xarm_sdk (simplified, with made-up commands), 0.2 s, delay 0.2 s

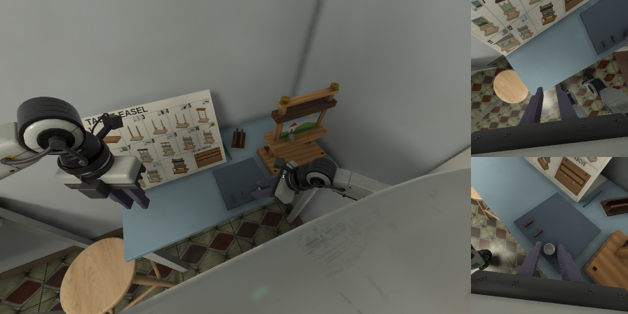R 386 -226 758, 43 36 -83, 65 -76 0, 39. L 401 129 927, 0 0 -100, -38 -92 0, 30. Base. Head -23 53. Camera 139 -29 1352, 56 -24 -80, -39 -92 0
right.set_servo_cartesian([385.7, -225.7, 757.8, -179.7, -34.0, 40.0])
right.set_gripper_position(258)
left.set_servo_cartesian([401.0, 129.3, 926.7, -179.9, 0.0, -22.5])
left.set_gripper_position(200)
base.move(0.0, 0.0, 0.0)
head.move(-22.9, 52.7)

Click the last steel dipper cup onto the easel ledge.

right.set_servo_cartesian([385.6, -225.4, 747.4, -179.8, -34.0, 40.0])
right.set_gripper_position(0)
left.set_servo_cartesian([401.0, 129.4, 926.8, -179.9, 0.0, -22.5])
